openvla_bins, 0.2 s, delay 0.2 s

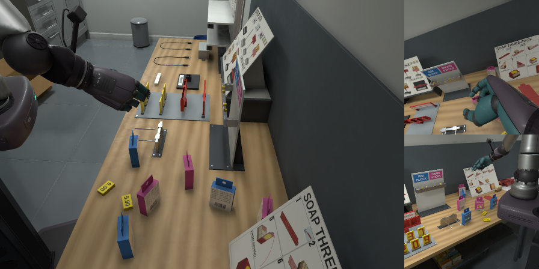R -161 -109 644, 16 2 99, 91 38 -15, 17, tips 15 24 125, 15 70 126, 6 44 74, -10 40 66, -21 39 60. Camera 702, 4 -77 -63

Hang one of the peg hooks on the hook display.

130 125 158 105 119 126 47 128 128 128 128 128 128 128 128 128 128 128 128 128 128 128
